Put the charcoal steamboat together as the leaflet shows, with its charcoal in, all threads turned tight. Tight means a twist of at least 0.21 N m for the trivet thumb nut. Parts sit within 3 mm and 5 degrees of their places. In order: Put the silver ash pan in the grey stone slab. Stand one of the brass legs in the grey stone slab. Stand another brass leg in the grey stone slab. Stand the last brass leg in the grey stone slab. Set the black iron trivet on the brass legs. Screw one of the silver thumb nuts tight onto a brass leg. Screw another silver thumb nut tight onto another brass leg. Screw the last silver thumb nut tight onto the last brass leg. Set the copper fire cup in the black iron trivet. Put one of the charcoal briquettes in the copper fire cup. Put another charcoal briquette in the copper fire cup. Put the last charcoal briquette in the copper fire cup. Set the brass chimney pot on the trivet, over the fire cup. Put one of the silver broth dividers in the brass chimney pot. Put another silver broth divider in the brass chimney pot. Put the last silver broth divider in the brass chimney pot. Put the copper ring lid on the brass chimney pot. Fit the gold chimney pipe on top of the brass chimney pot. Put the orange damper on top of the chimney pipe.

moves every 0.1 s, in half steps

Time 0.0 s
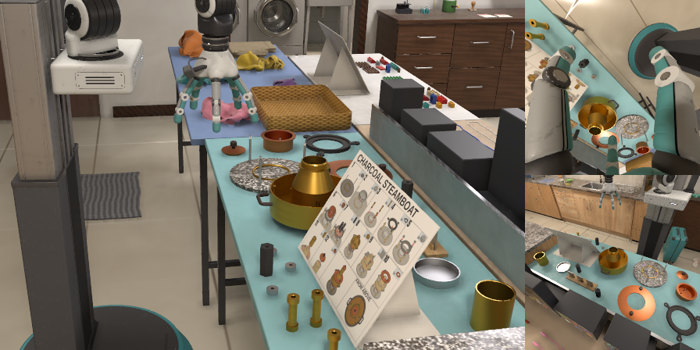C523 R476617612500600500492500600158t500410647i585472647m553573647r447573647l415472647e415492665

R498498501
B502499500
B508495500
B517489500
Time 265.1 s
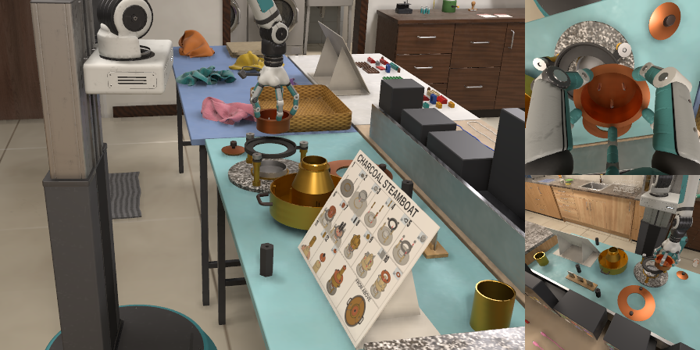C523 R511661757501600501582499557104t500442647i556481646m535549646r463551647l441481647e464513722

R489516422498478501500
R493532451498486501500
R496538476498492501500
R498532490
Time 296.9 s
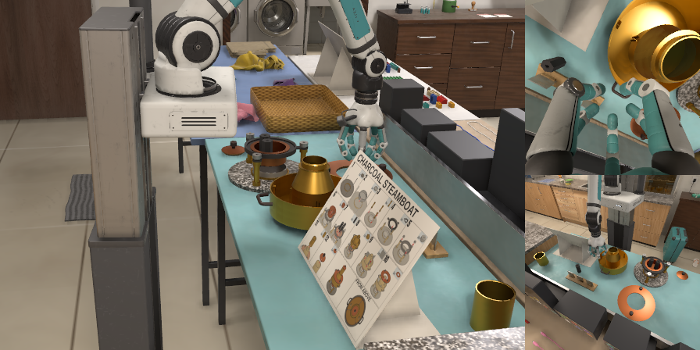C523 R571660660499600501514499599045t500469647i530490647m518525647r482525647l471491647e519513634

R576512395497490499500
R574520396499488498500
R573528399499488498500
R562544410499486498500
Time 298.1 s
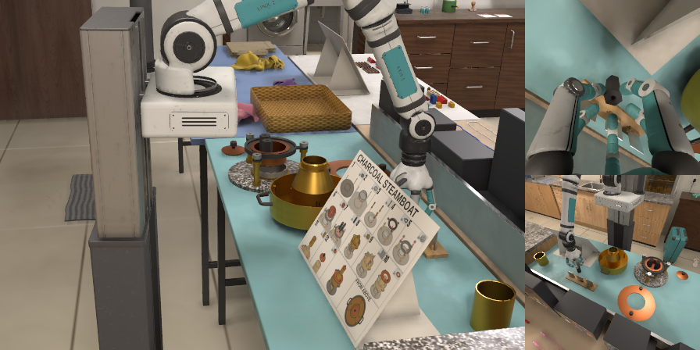C523 R596688627500600500497500600045t500469647i530490647m518525647r482525647l471491647e541539619

hold
hold
R497510499500498500500t500503500i497501500m498498500r502497500l503501500
R497522499t500505500i494502500m497496500r503495500l506502500
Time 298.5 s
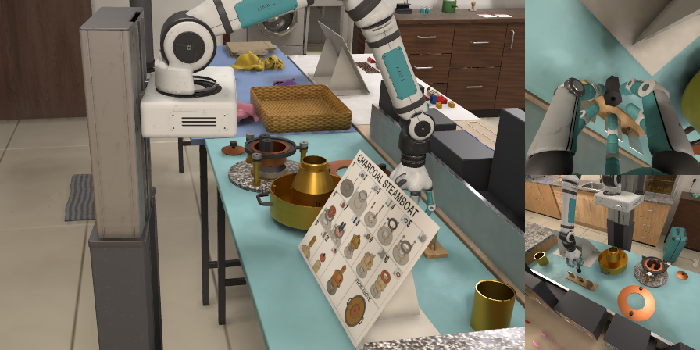C523 R595689627500600500497500600043t500470647i529490647m518524647r483524647l472491647e542539619

R497528497500496500500t500505500m497496500
R498522496t500505500i494502500m497495500r503495500l506502500
R499510498t500505500i494502500m497495500r504495500l506502500
R497502499t500505500i494502500m497495500r504495500l506502500
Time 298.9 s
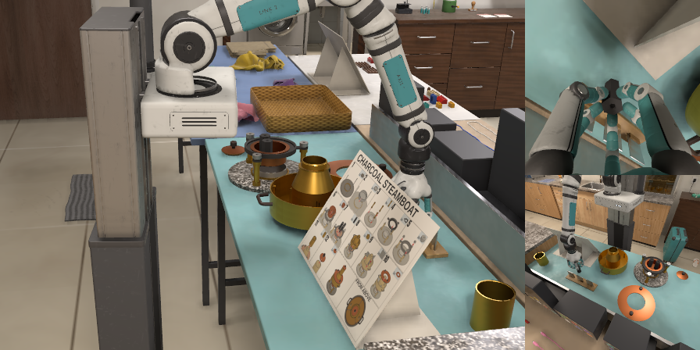C523 R596693627500600500495500600031t500477647i522493647m514519647r486518647l479493647e543543619

Rt500505500i494502500m496495500r504495500l506502500
Rt500502499i496502498m498497498r502497498l504501498
Rt500505497i492503495m495494495r505493495l508503495
Rt500508495i487505492m492490492r508489492l513504492
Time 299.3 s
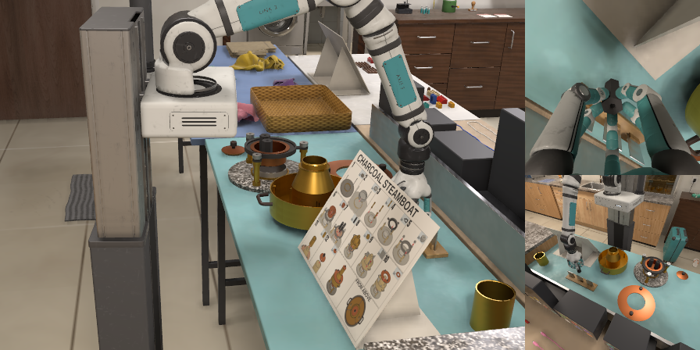C523 R595693627500600500495500600028t500478647i521493647m514518647r487517647l480493647e543543619

Rt500509495i486505492m491489493r509489492l514505492
Rt500508496r509489493l513504493
R499494498
R499476498
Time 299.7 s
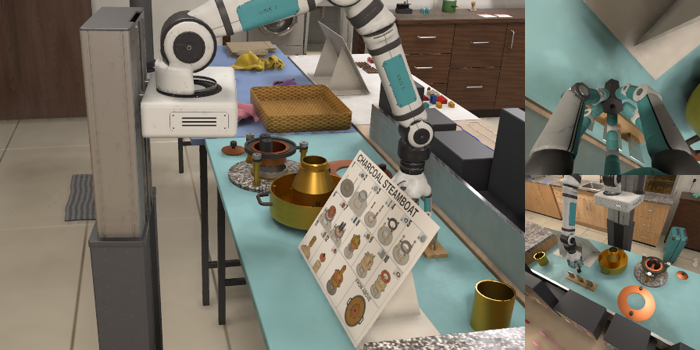C523 R595693627500600500495500600027t500479646i521493647m514518646r487517647l480494647e543543619

R497452499
R492422506500498500500
R485404517500494500500
R468404543500488500500
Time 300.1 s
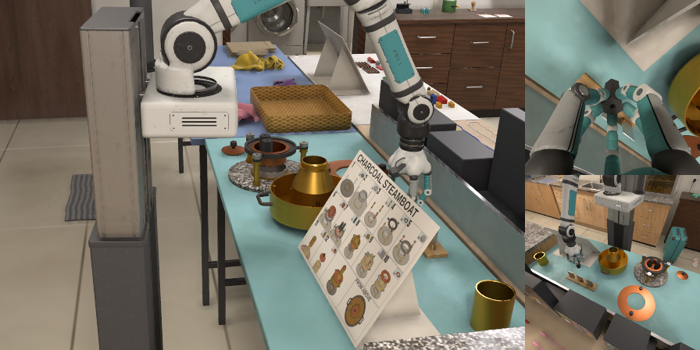C523 R593676629501600500492500600027t500479646i521493647m514518646r487517647l480494647e538531619

R453420569501484502500
R439438588501478502500
R434454596500474500500
R429466601500472500500
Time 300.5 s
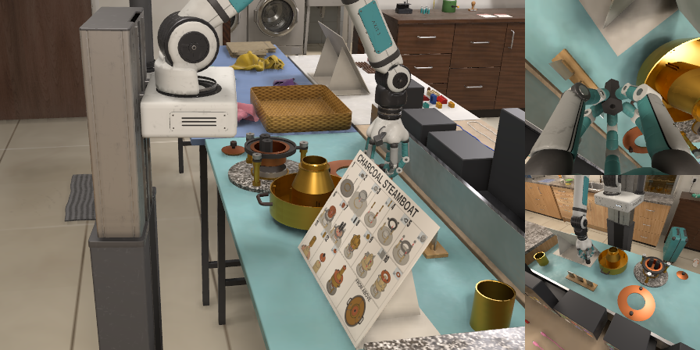C523 R581664649501600499476501597027t500479646i521493647m514518646r487517647l480494647e526519628

R428474603501472502500
R428478603501470502500
R428482603501470502500
R428486603503470501500
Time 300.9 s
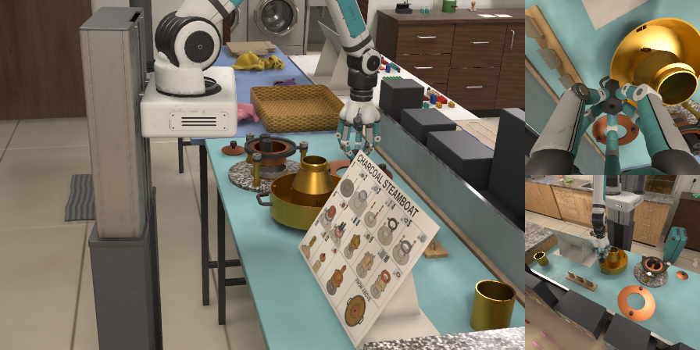C523 R565660671500600499455501589027t500479646i521493647m514518646r487517647l480494647e517514640

R428490603502470499500
R428492603502470499500
R426492604501470502500
R426494604501470502500m492489494r510490493l512505493
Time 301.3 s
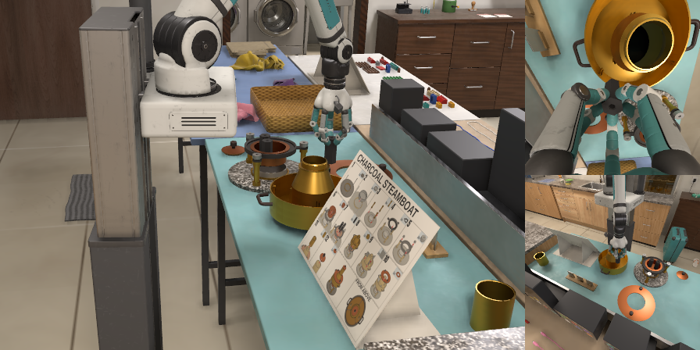C523 R552659691500600499439501579027t500479646i521493647m514518646r487517647l480494647e508513651

R426498604503470501500
R428502603502472499500
R428502603500474500500
R428504605501474502500
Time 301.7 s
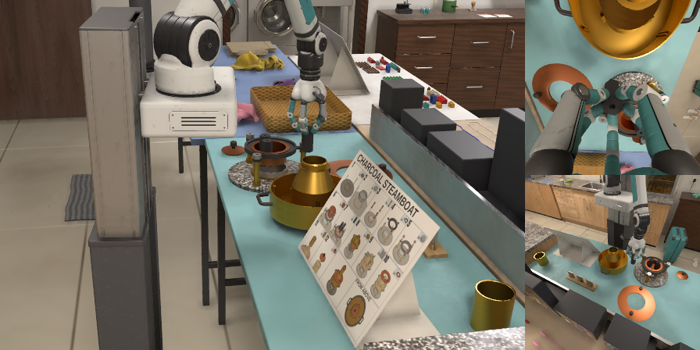C523 R535660717500600499422501562027t500479646i521493647m514518647r488517647l481494646e500517662

R428508603503474501500
R429514601503476501500i487506493m491490494r509490494l512504494
R431518595502478499500
R443526577500484500500
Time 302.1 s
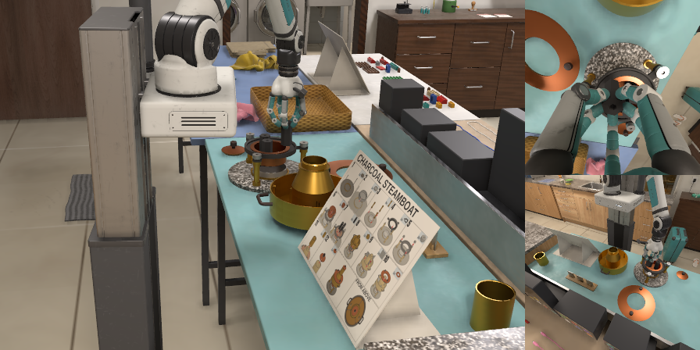C523 R520664738501600499412501548027t500479646i521493647m514518647r488517647l480494646e492525673

R459532558503488501500
R477536529503494501500
R492532507
R499518498
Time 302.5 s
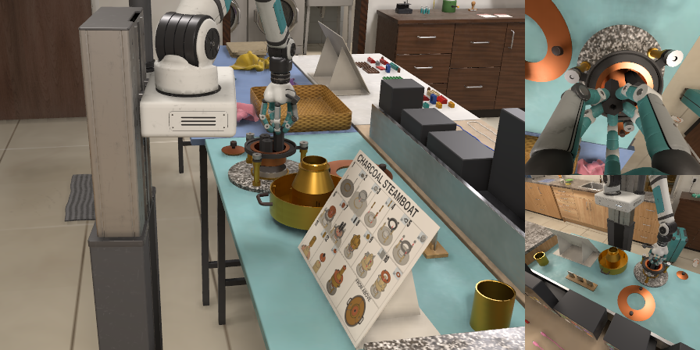C523 R516671744500600500411500545027t500479646i521493647m514518647r488517647l480494646e490532679

R499504498
hold
hold
hold
R499500498500498500500
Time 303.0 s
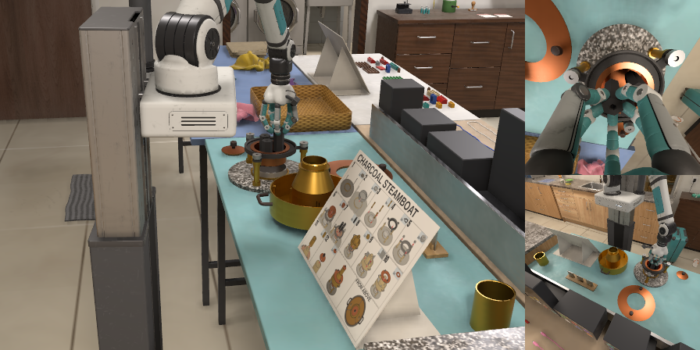C523 R516671744500600500411500545027t500479646i521493647m514518647r488517647l480494646e490533680

R499502498499498503500
R498504496
R498506496
R498508496
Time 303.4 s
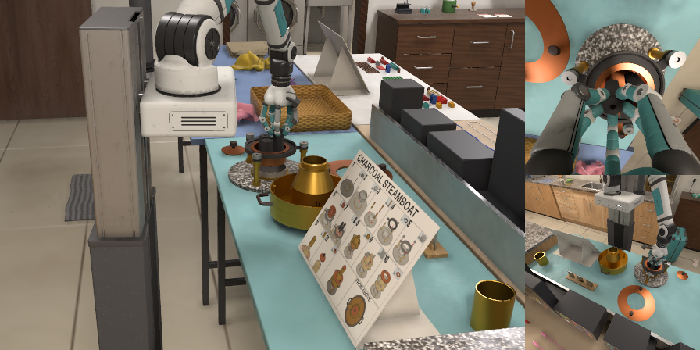C523 R516673744499600499410499544027t500479646i521493647m514518647r488517647l480494646e491534680

R499508498t500507497i487507493r509489493l512503494
R499506498
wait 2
R499498498
hold
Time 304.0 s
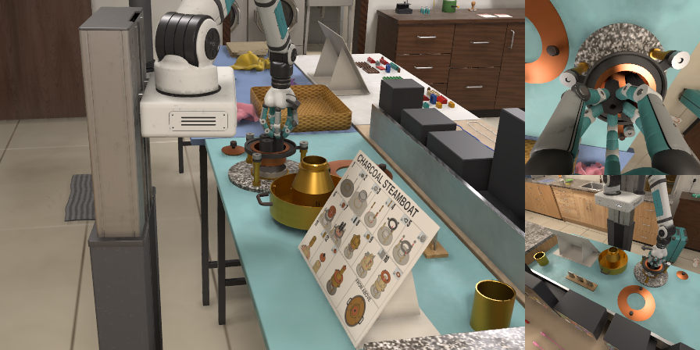C523 R516674744499600499410499544027t500479646i521494647m514518647r487517647l481494646e491535681

R498504496
R498514496
R499520498
R499520498
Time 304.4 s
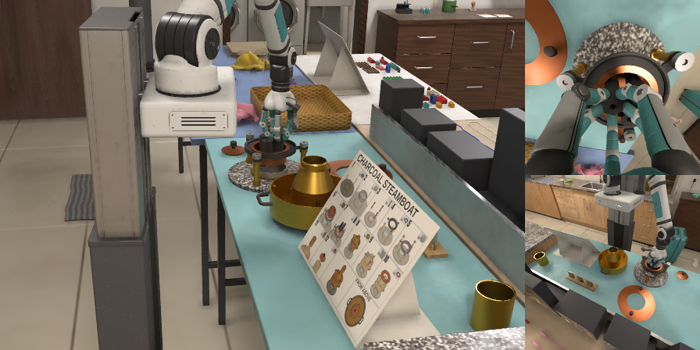C523 R516677744499600499410499544027t500479646i521494647m514518647r487517647l481494646e492537682

R499514498
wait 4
Ri487506493r510490493l511504495
hold
hold
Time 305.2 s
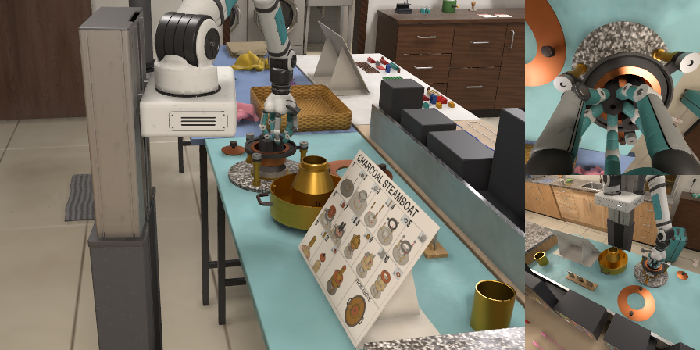C523 R516679744499600500410499544027t500479646i521494647m514518647r488517647l480494647e492539682

Rt500503499i493503497m495494497r505495497l506502498
R498498496t500499500i499500500m500499500r500499500l501500500
Ri501500500m500501500r499500500l499500500
Rm500501500r500501500
Rt500499499i501500499m500501499r500501499l499500499
Rm501501499
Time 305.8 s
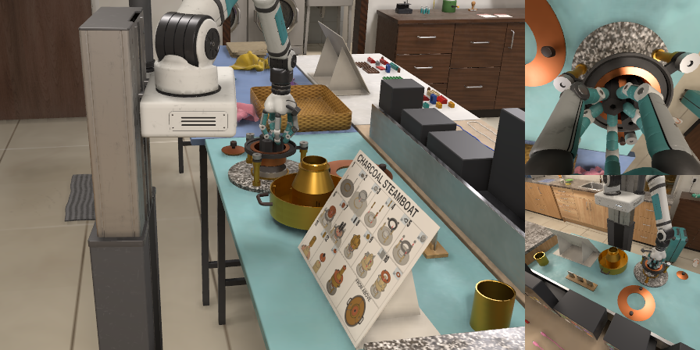C523 R516679744499600499410499544031t500477646i523493647m515520647r486519647l479493647e492539682

R497498499t500495500i505499500m503504500r497504500l495498500
Rm503504500r497505500l495498500
Rm502502500
Ri501499500m499500500r499501500
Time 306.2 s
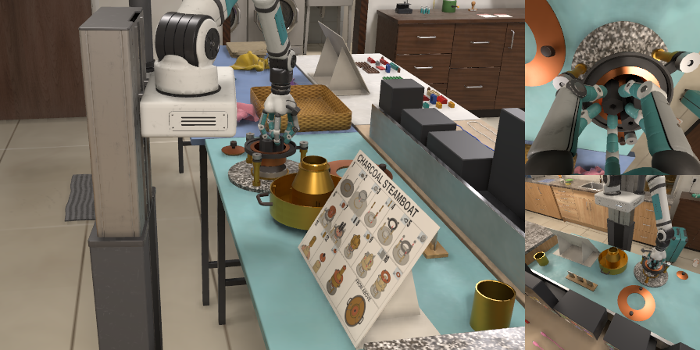C523 R516679744499600499410499544040t500473646i527492647m517523647r483523647l474492647e492539682

R499482498t500496501i503499500m501502500r498503500l496499500
R498460496t500493501i506498500m503505500r496505500l493498500
R503440486t500490500i509497500m506507500r495508500l490497500
R508432467t500489500i511496500m507509500r494509500l489496500
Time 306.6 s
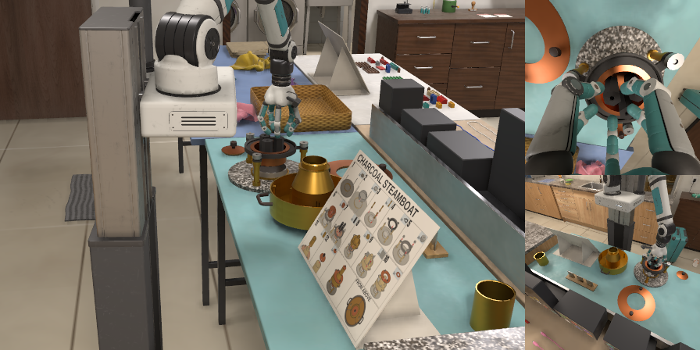C523 R516672743499600500410499544051t500466647i531490647m519527647r480527647l469490647e491533680

R519434436t500489500i511496500m507509500r493510500l489496500
R529444406500502500500t500488500i512496500m507510500r493510500l489496500
R534456387500504500500t500490500i510497500m506508500r494508500l490497500
R537466379499506498500t500494500
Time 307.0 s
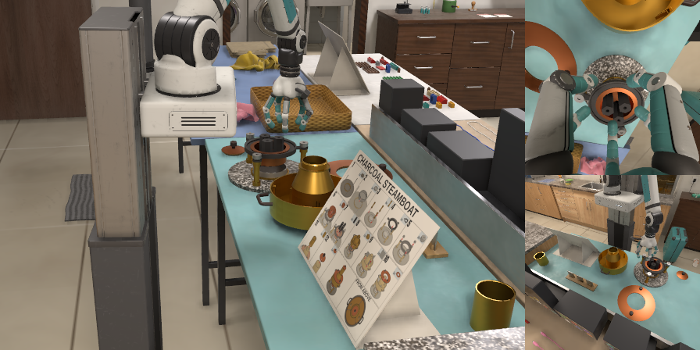C523 R523659722499600500411499546080t500451647i546485647m528538647r472539647l455485647e493518668

R536472377499508498500m502503500
R536476377498510501500
R536482377498512501500
R538486376499512498500
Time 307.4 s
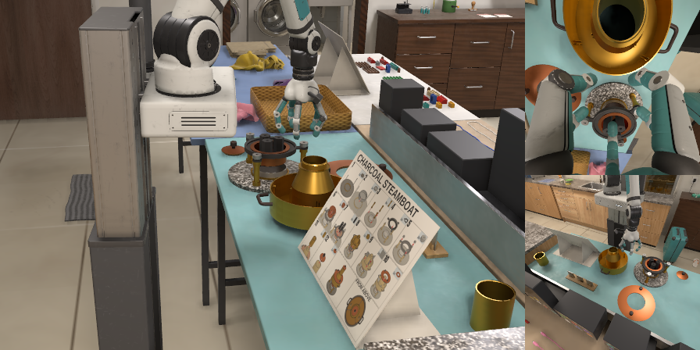C523 R531655696499600500415499553083t500450647i548485647m529540647r471540647l452485647e496508654

R537492379499514498500
R534498382497516499500
R527510402497514499500
R520524427499512498500
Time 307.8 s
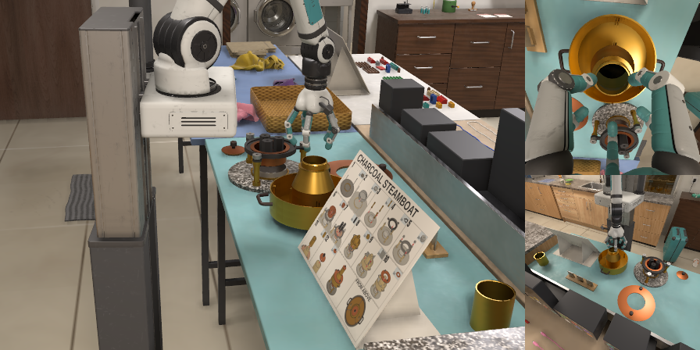C523 R538656674500600500421500561083t500450647i548485647m529540647r471540647l452485647e501504642

R513534458
R504536483
R498524496
R497508499
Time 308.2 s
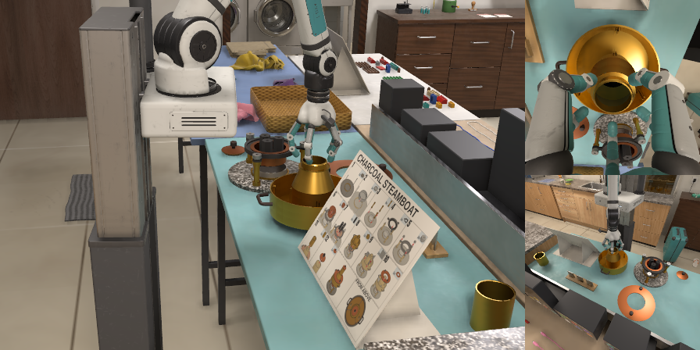C523 R539662671500600500422500563083t500450647i548485647m529540647r471540647l452485647e506507643

hold
hold
hold
R499510498500502500500t500503500i497501500m498498500r502498500l502501500
